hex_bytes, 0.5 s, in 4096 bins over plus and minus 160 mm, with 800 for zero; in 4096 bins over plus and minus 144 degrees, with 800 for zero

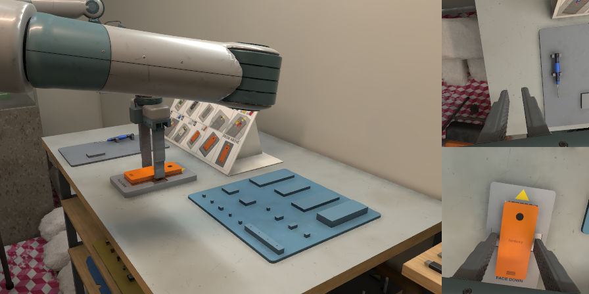R -167 365 889, 0 100 0, 55 0 -84, 64. L -398 244 1283, 0 100 0, 58 -1 -81, 23. Base. Camera 402, 0 33 94, 100 0 0

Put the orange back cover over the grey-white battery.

8737FE73A8008008007F9800800800800800800D2D800800800
